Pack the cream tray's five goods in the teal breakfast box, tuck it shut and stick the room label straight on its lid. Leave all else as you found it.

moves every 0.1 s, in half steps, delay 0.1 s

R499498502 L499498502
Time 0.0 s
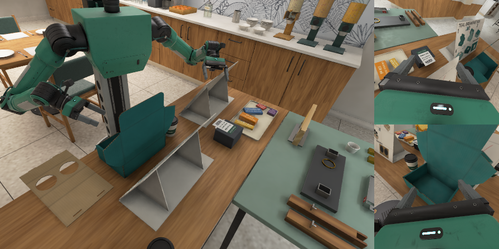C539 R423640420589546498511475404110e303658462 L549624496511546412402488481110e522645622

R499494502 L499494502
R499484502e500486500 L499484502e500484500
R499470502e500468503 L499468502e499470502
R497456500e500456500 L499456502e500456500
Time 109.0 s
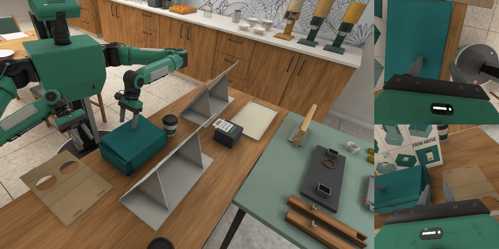C539 R411656402566553447436503423032e304660381 L442663439481594472419502559070e498616536

R500498503 L497520503519500526500
L499514501511500514500
hold
hold
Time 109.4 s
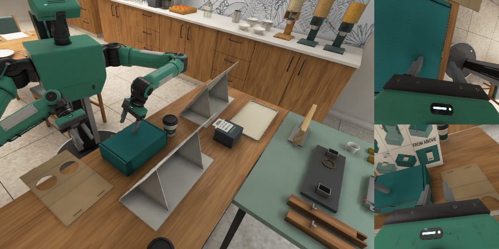C539 R412657402566553447436503423032e304660381 L441666439464592483421480558070e497621534

L500476503
L501450504
L501434507
L494438514
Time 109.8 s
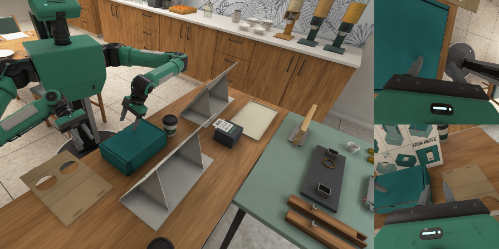C539 R412657402566553447436503423032e304660381 L442662440464592483421480558070e497619534

L475442532e498468510
L456450550e500466520
L453460553e501476521
L464468543
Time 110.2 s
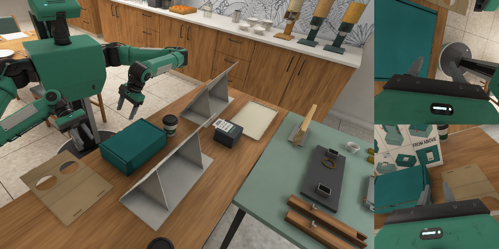C539 R412657402567553447436503423032e304660381 L437650446464592483421480558070e497612538

L481482524
hold
hold
hold
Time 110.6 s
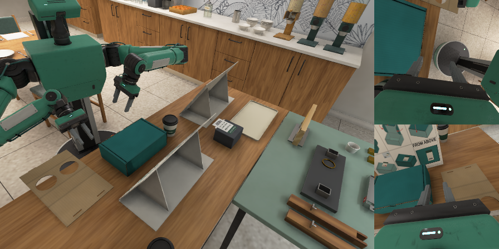C539 R411656402566553447436503423032e304660381 L433646451464592483421480558070e498610540

hold
B501500504
B503501514
B505503529
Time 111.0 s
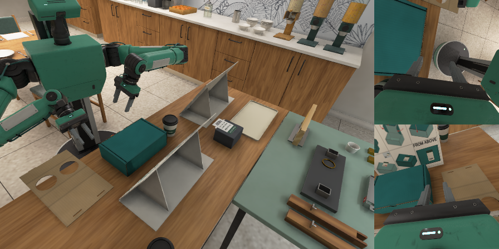C539 R413656402567553448437503422032e304660381 L433646452464592483421480557070e498610541

B508505544
B511506557
B513507566
B513508572
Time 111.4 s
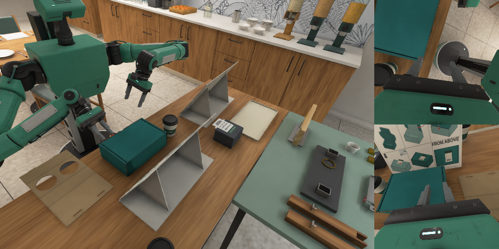C539 R434657412574553457448503414032e326660376 L447646464467592479413480546070e499610558

L498498504 B513508573
L496498505500500500500 B513507570
B512507564
L497498499 B510506554
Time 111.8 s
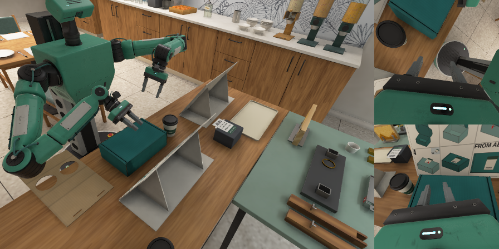C539 R462656432581553473467503406032e364660374 L465646486472592472406479527070e495610588

B508504542
B505503527
R495498497500500500500
hold
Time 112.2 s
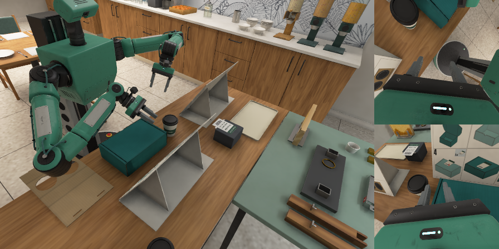C539 R475657445583553482477503403032e387660377 L472646498475592469404479516070e490610606

hold
hold
hold
hold
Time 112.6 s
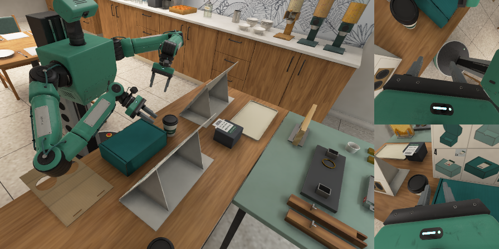C539 R475657444583553482477503403032e388659378 L472646498475592469404479516070e490610606

hold
R522492504492490502500
R552486507482480503503
R584478514472468504500
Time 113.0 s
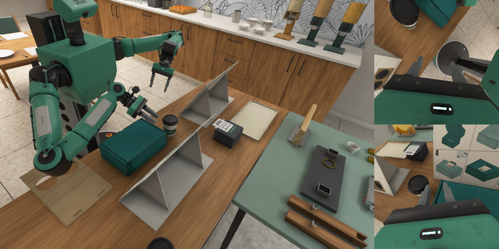C539 R478656445583553484482499402032e388659378 L471646498475592469404479517070e490610606

R603476516464460505500
R615476519461456504500
R618482522461456504504
R616486525461454502500e558452526
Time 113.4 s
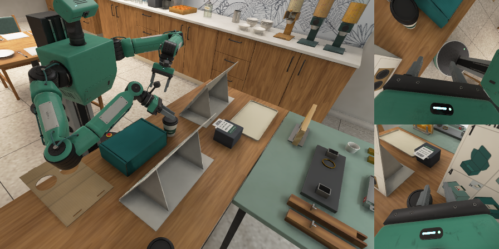C539 R500652448584553494510473404040e398651380 L472646498475592470404479517070e490610606

R613492526460454500500
R606502526461454497500
R599512528461454495500
R586524528461454495500
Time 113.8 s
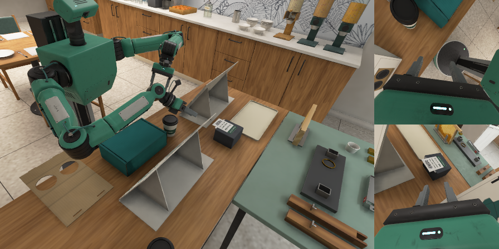C539 R524652454584554507539448424039e410642387 L472646498475592469404479517070e490610606

R573532528463456495500
R553536523469464495500
R533530517477472494500
R513518509488484495500
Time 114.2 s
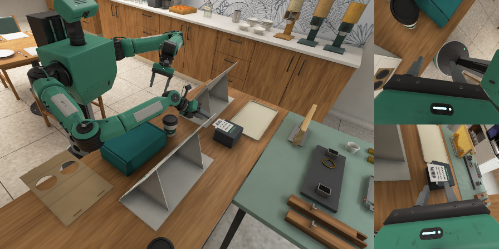C539 R538659459582554517555431453039e418639393 L472646498475592469404479517070e490610606

hold
R498500501
R498498501500500500500
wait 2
R511514503
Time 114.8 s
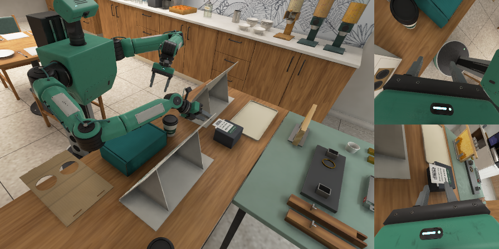C539 R540660459582554519556429458039e419639394 L472646498475592469404479517070e490610606

R525528507
R534538508
R536536508
R531530507
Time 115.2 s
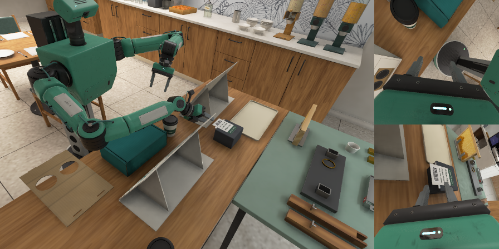C539 R544666461582554519557429458039e422641398 L472646498475592469404479517070e490610606

R528524508e521502527
R525518505e520498525
R523512506500500500490e518504526
R515498502
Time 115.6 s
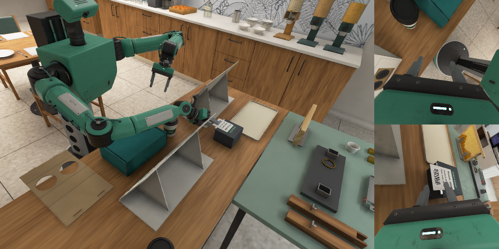C539 R551672462582554519557429458039e426642403 L472646498475592469404479517070e490610606

R506482500500500500484
R501472496
R500474494
R499482496
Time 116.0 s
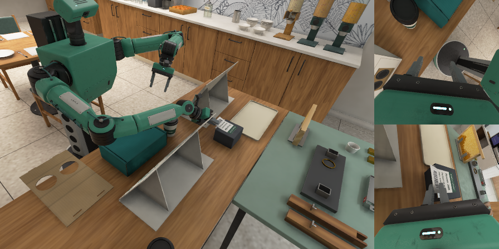C539 R554670462582554519557429458014e427641405 L472646498475592469404479517070e490610606

hold
hold
R498498501500500500486
hold
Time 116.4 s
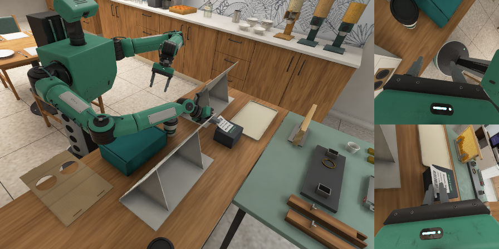C539 R554668462582554519557429458014e428640405 L472646498475592469404479517070e490610606

hold
hold
hold
hold
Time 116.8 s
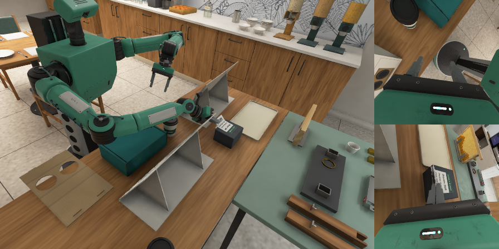C539 R554668462582554519557429458000e428640405 L472646498475592469404479517070e490610606

R498476499499500496500
R498454499496500493500
R498430501485500479500
R496422501476500470500
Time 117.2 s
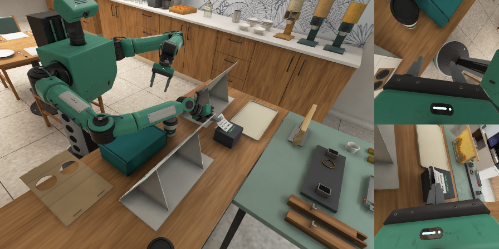C539 R554663462583553518555428459000e427638404 L472646498475592469404479517070e490610606

R492424500475498468500
R483436499481496472500
R454446493488486481500
R423452488492474488500e443476432
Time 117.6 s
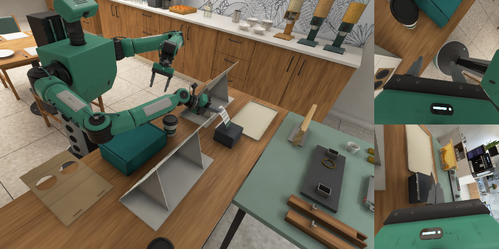C539 R553649462592537513539412472000e425636401 L472646498475592469404479517070e490610606

R394456480494462487500e415460409
R379464481493454485500
R370474479493454485500
R367480482495458485500
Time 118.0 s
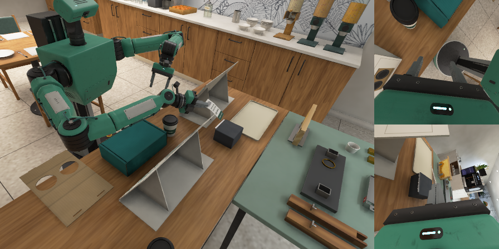C539 R533640459590529533534407487000e409630384 L471646498475592469404479517070e490610606

R366488487497468484500
R369490488498478486500
R370494492498486486500
R375492495500490487500e395522463
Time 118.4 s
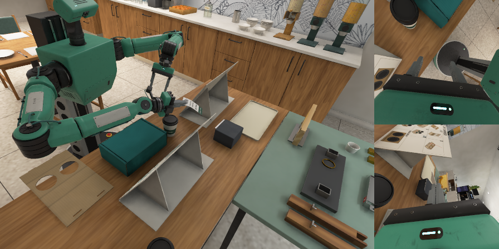C539 R506637455583520552526403497000e386625370 L472646498475592469404479517070e490610606

R398494496501494489500e416520478
R428492497500496492500
R461496502
hold
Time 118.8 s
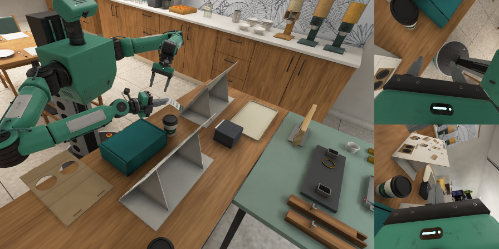C539 R485635453582513556517402498000e367629364 L471645498475592469404479517070e490610606

hold
R499498502
hold
hold
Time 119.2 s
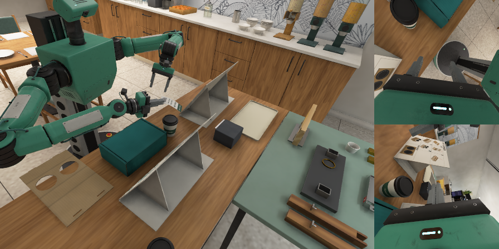C539 R483635453582513556517402498000e365630364 L472646498475592469404479517070e490610606

hold
hold
R497498503
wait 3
B500501497
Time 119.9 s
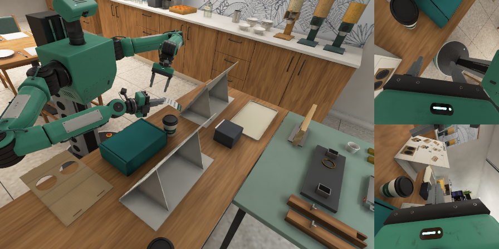C539 R483635454582513556517402498000e365630364 L471646498475592469404479517070e490610606

B499504487
B497509472
B496514458
B496518446
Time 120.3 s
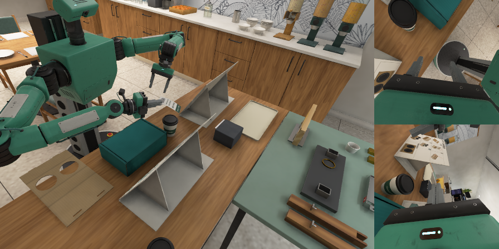C539 R480636450584513553517402497000e359630366 L471646495474592471404479520070e493610603

B495521437
B494524429
B494525425
B495525424
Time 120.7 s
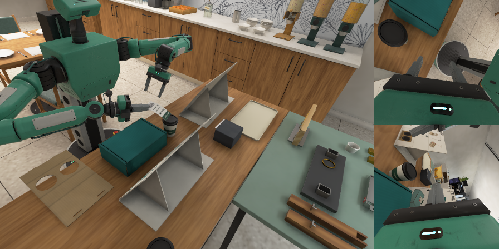C539 R466636438592513537517402494000e332630376 L465646483469592476409479537070e506610586

B495524427
B495522433
B495519443
B496515455
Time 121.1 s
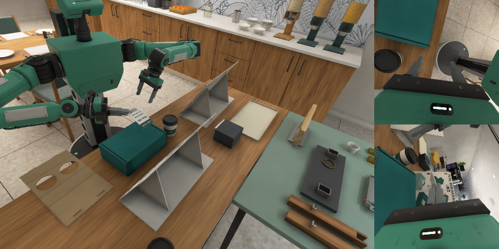C539 R447635427598513517515402491000e303630394 L455646471465592483419479555070e518610562

B497510468
B499505483
hold
hold
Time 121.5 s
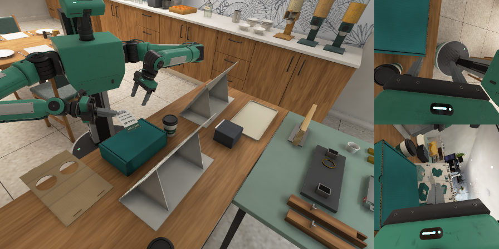C539 R437635423599513507514402490000e291630405 L450646467463592486425479563070e521610551

hold
hold
R497512503 L510500471492486503482
R494530503500502500500 L521500435485472505460
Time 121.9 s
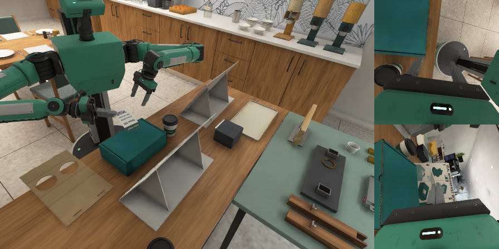C539 R437635423599513507514402490000e291630405 L450646466463592486425479563070e521610551

R493548502500504500500 L533502405476458505460
R496558502 L539502389470448503460
R504562501 L542502384466444496471e493498475
R511558500500498500500 L543500388466446490500e489488465
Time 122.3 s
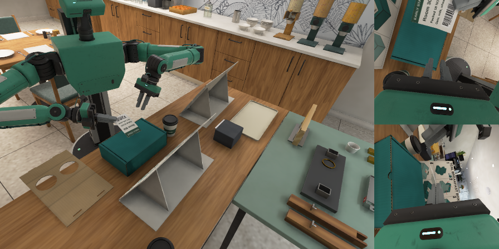C539 R437645423599514506514402489000e290639406 L456646448468587463411485543007e521612548

R513546498 L537498404468454487500e487486464
R510532498499498499500 L529496427475466488500
R506516503 L515496460486482492500
hold
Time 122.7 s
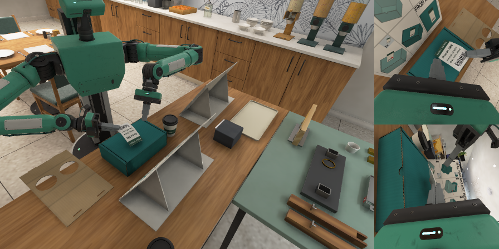C539 R439655422599513507514402490000e292646407 L464647428490578439401498514000e518609541

hold
hold
hold
hold
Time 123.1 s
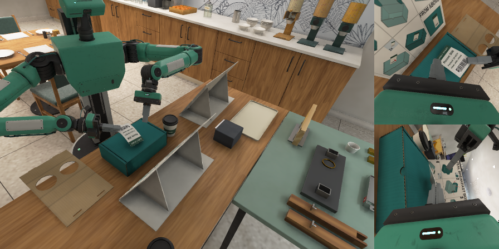C539 R439655422599513507514401490000e292647407 L465647426493577436401500511000e518609540

hold
R500498500 L500498503
L502500504
hold
hold
